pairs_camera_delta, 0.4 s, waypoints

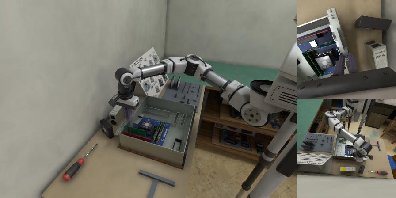R -105 87 808, 0 82 57, -91 -23 34, 13. Base. Camera 623, 0 -83 -56

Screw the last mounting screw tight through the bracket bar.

position x=-3 y=+3 z=-3 rotation rx=-0.2 ry=+8.7 rz=+6.2 | base forward=+0 left=+0 turn_left=+0.0
